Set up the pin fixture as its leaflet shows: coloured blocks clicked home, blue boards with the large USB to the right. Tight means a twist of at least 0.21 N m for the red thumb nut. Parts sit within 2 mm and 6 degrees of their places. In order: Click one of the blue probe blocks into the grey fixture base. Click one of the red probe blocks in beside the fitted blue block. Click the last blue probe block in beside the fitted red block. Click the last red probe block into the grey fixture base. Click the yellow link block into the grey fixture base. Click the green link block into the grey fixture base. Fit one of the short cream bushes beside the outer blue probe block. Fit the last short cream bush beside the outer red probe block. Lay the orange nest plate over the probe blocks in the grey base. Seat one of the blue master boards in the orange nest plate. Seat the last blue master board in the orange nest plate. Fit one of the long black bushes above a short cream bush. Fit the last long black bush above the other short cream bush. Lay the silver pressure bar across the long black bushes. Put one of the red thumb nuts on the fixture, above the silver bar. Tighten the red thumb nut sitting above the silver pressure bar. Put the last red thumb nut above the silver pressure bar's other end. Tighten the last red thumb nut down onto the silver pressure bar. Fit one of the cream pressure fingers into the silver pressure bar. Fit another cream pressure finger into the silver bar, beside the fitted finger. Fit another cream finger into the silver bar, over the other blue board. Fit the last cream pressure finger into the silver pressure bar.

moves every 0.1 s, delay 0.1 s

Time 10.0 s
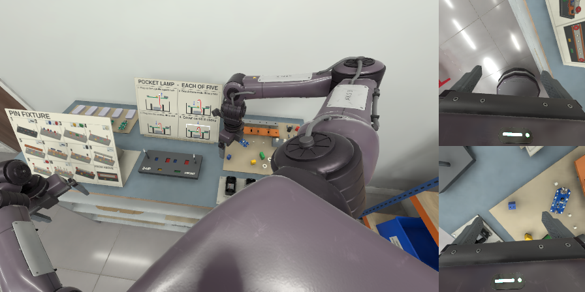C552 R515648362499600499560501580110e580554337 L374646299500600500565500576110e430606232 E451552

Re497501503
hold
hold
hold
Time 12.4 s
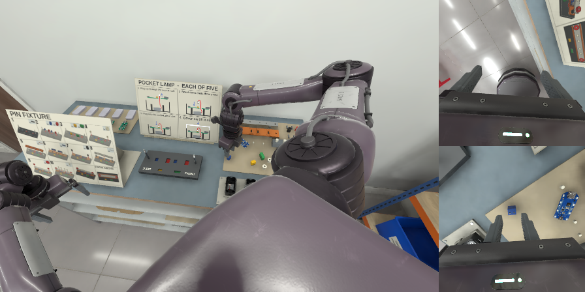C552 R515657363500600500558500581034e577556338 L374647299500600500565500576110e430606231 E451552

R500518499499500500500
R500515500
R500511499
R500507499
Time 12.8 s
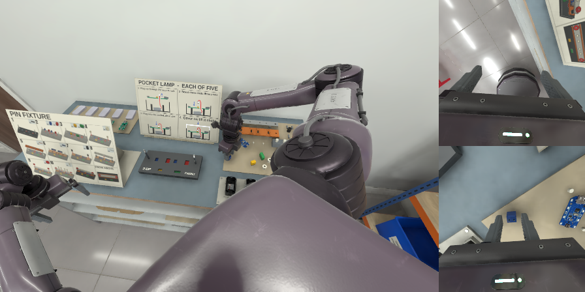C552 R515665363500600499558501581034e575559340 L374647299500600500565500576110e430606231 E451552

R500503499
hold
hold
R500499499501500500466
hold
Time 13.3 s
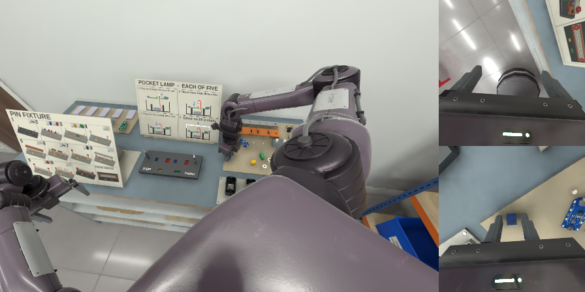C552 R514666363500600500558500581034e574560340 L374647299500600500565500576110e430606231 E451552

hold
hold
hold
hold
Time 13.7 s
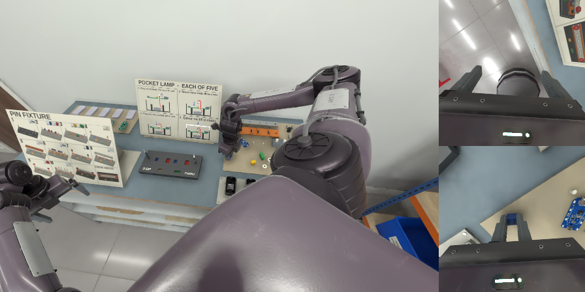C552 R514667363500600500558500581017e574560340 L374647299500600500565500576110e430606231 E451552

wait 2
R500489498
R499478498
R496469498
R490465498
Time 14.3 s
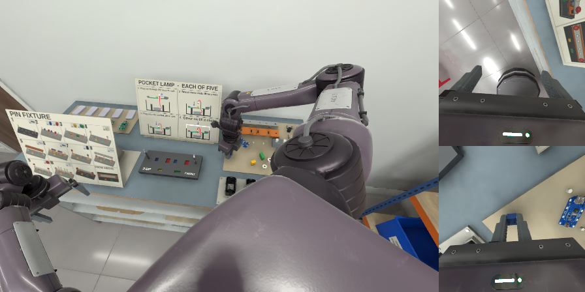C552 R514662363500600500558500581017e576558339 L374647299500600500565500576110e430606231 E451552

R474467498499498500500
R460474497499496500500
R451483497500493500500
R447490497500491500500e455511518
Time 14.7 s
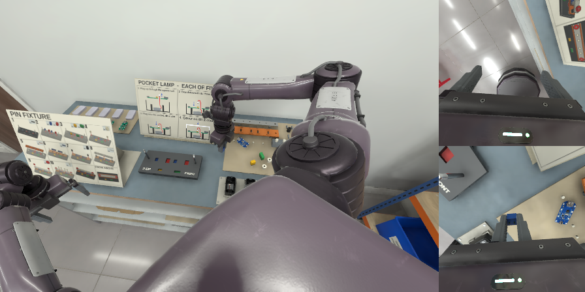C552 R501648362500600499555501584017e567561344 L374647299500600500565500576110e430606232 E451552

R446494496500490500500e448502518
R446495496501489500500e446495515
R447495496501488500500e445491511
R447495496500488500500e443487507
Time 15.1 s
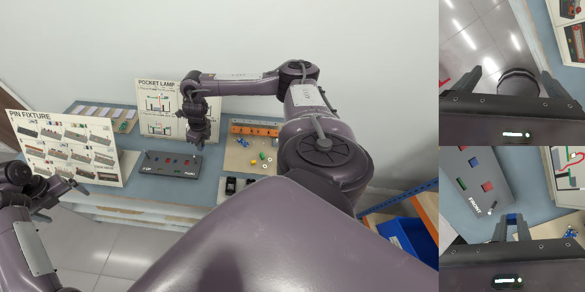C552 R477645361500600499541501591017e545559350 L374647299500600500565500576110e431606231 E451552

R447496496500488500500e442484502
R447496496501488501500e442482498
R447497496501489501500e441480492
R448499497501490500500e439486486
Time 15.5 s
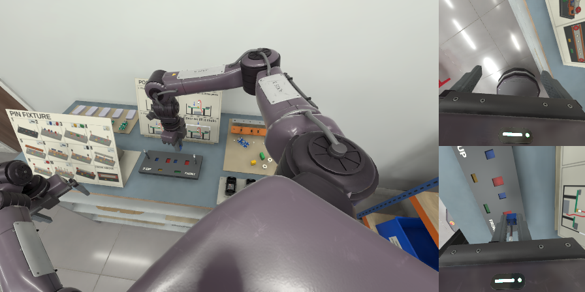C552 R457644360500600499525501597017e527553350 L374647299500600500565500576110e431606231 E451552

R450506497501492500500e441500481
R454515496500495501500e446512478
R468523497500497501500
R483528498
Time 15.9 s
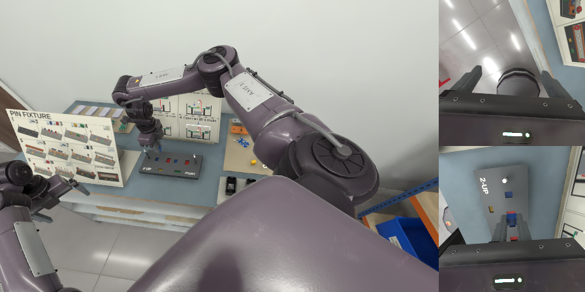C552 R435647360500600499514500599017e502552343 L374647299500600500565500576110e431606231 E451552

R494526498
R500519498
R502509498
hold
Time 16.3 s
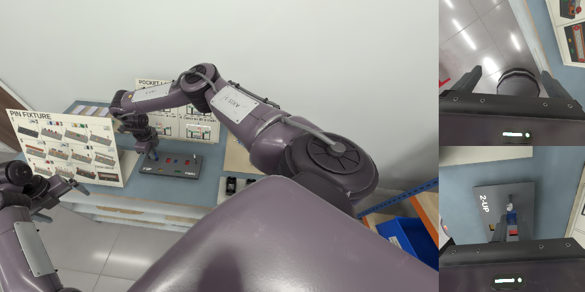C552 R430659359500600500512500599017e495559338 L374647299500600500565500576110e431606231 E451552

R502499499
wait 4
R502499499
hold
hold
R501499498
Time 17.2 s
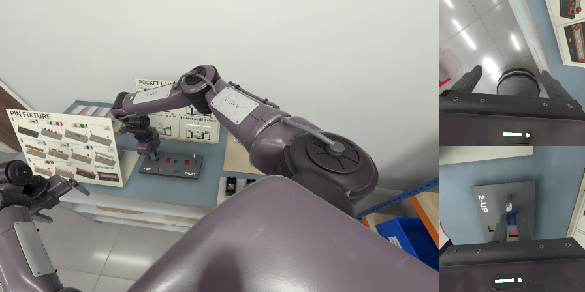C552 R430659360500600500512500599017e495559339 L374647299500600500565500576110e431606231 E451552

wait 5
R502502498
R502505498
R501506499
R501506499
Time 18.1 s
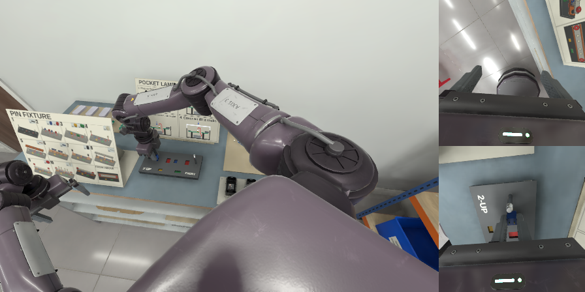C552 R430661359500600500512500599017e495560338 L374647299500600500565500576110e431606231 E451552

R501505498
R501504499
R502502499
R502501498
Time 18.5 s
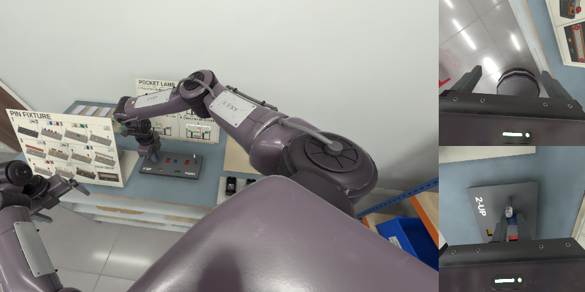C552 R430663360500600500512500599017e494562338 L374647299500600500565500576110e431606231 E451552

hold
hold
R501502499
R501505498
R501506498
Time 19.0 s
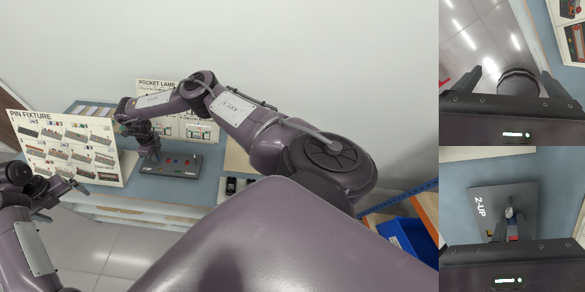C552 R430664360500600500512500599017e494562337 L374647299500600500565500576110e431606231 E451552

R502508498
R502510498
R502511498
hold
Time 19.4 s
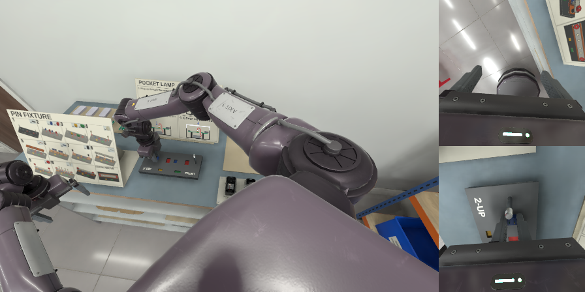C552 R429665360500600500513500599017e493563337 L374647299500600500565500576110e431606232 E451552

R502509498
R502506498
R502503498
R502500498
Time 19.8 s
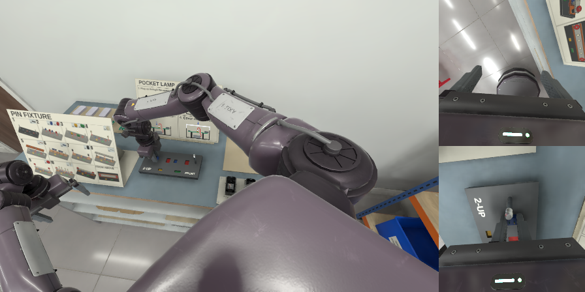C552 R429664360500600500513500599017e493563337 L374647299500600500565500576110e430606232 E451552

R502498498
R502497498
hold
hold
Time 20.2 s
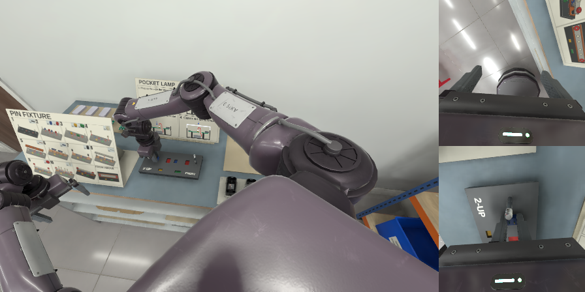C552 R430664359500600500513500599017e495562337 L374647299500600500565500576110e432606231 E451552

R501498498500500500510
R501498498500500500509
hold
hold
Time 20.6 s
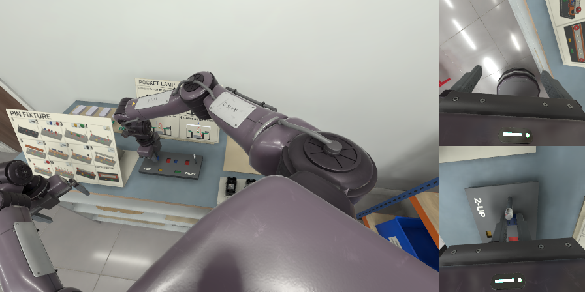C552 R430664359500600500513500599017e494562337 L374647299500600500565500576110e432606231 E451552

hold
hold
R502500499
hold
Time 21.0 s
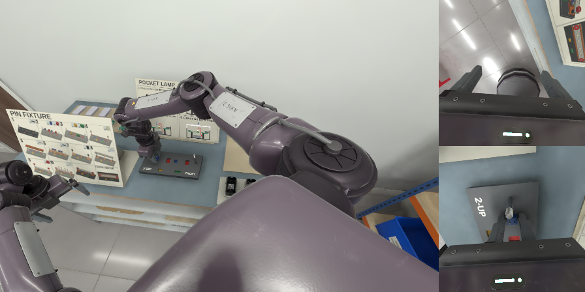C552 R430664359500600500513500599026e494562337 L374647299500600500565500576110e431606231 E451552

hold
hold
R501490498
R502479498
R505470499
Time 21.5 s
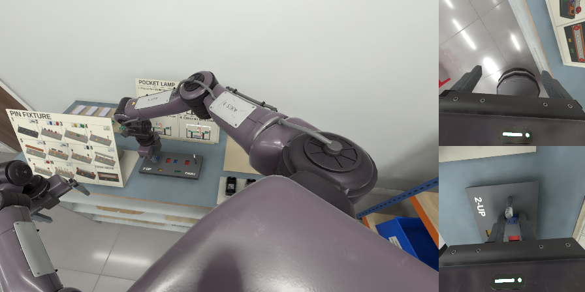C552 R430662359500600500512500599026e496560338 L374647299500600500565500576110e432606231 E451552

R510466498500500500514e511479509
R524468497
R539474496500499500500
R549483496500498500500
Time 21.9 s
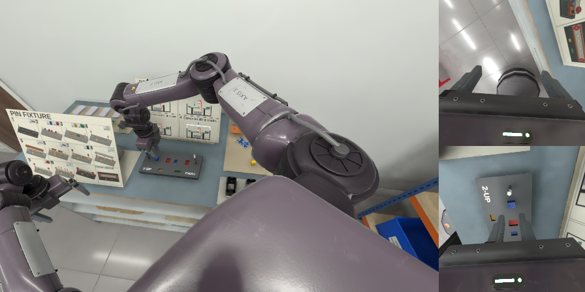C552 R435650359500600500512500599026e504553344 L374647299500600500565500576110e432606231 E451552

R553491495499497500500
R553498495499496499500
R552500495500496499500
R552500494500496500500e546497502
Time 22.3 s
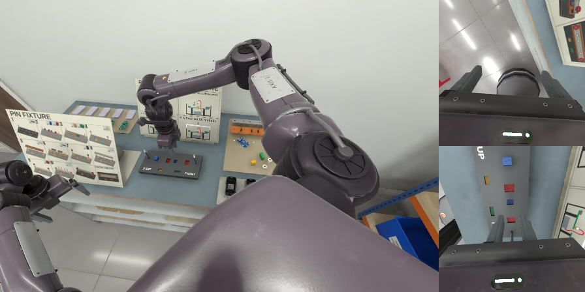C552 R457645357500600500508500600036e526550350 L374647299500600500565500576110e431606231 E451552

R552500494500496500500e546498499
R552500494500496500500e548500496
R553500495500495499500
R553500495500495499500
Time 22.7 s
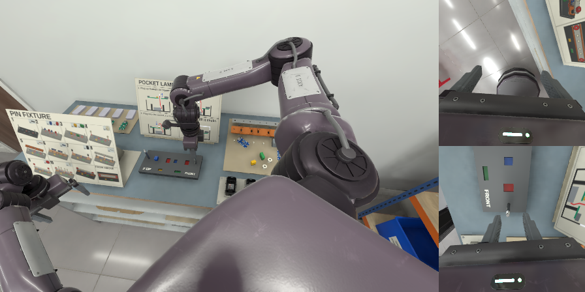C552 R480646355499600500502500600040e549549350 L374647299500600500565500576110e431606231 E451552

R552500495500495500500
R552500494500495500500
R552500494500495499500
R552500495500495499500
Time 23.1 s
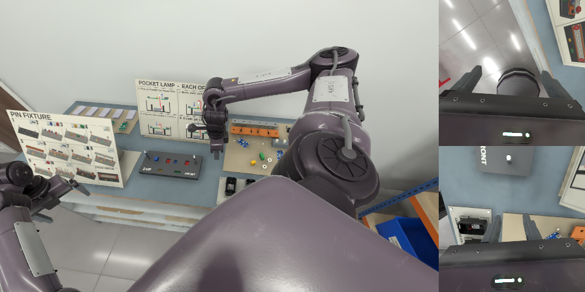C552 R503646353499600500494500600040e571551342 L374648299500600500565500576110e431606231 E451552

R552500495500495500500e543510465
R552500494500495500500e541510462
R552500494499495500500e536501462
R552500495500496500500e529488464
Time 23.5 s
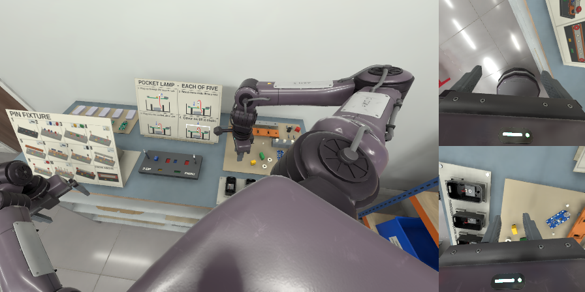C552 R526646352500600500486500599040e591555326 L374647299500600500565500576110e430606231 E451552

R552500495500496499500e525486465
R552500495500496499500e520488464
R552501495500497500500e519491461
R551505495501498500500
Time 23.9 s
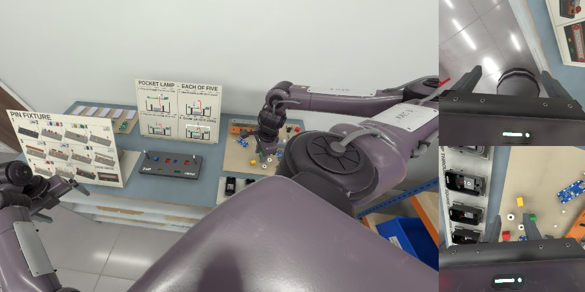C552 R548647350500600499480501598040e603550309 L373647299500600500565500576110e430606232 E451552

R547510495501498500500
R537517496
R525521497500499499500
R513520498e499506504
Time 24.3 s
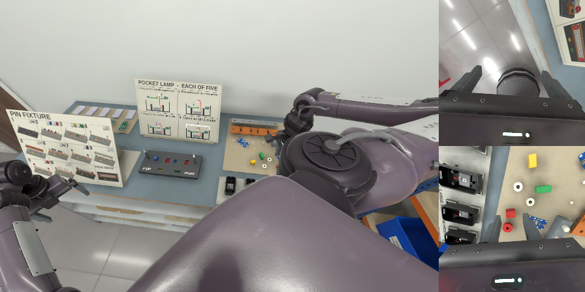C552 R568651349499600500477500597040e608546297 L373647299500600500565500576110e430605232 E451552

R504516499500500500500
R500509499
hold
hold
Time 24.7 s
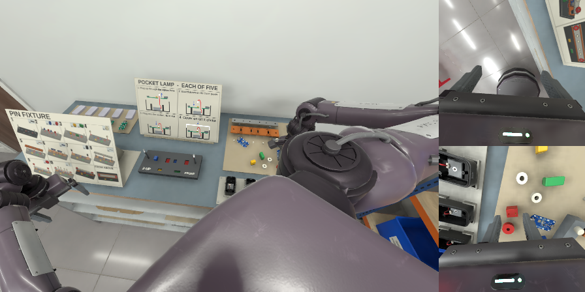C552 R572658348500600499477501597040e607548297 L373646299500600500565500576110e430605232 E451552

hold
hold
hold
R499499499
R498499499
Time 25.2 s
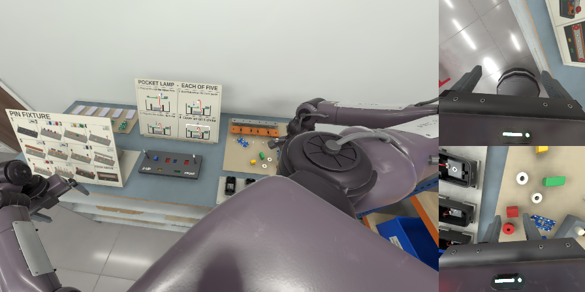C552 R571658348500600500477500597040e607548298 L373647299500600500565500576110e430605232 E451552

hold
hold
hold
R500507499
R500514499
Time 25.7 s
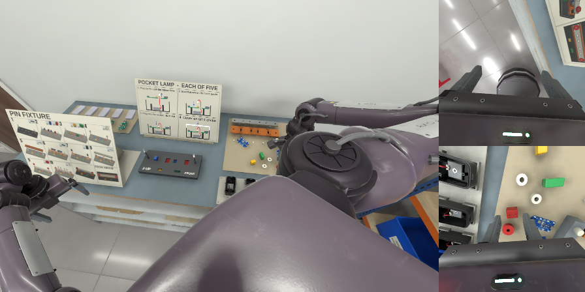C552 R571659348500600500477500597040e607548299 L373646299500600500565500576110e430605232 E451552

R501517499
R501515499
R500508499
hold
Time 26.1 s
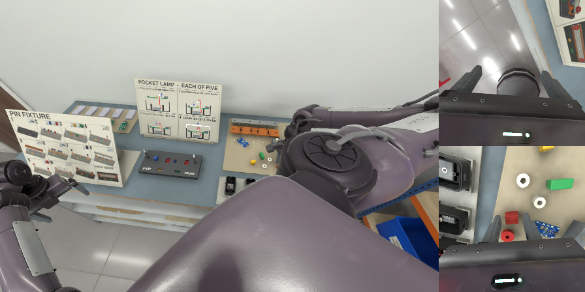C552 R571666348500600499477501597040e606549302 L373646299500600500565500576110e430605232 E451552

hold
R500499498500500500460
hold
hold
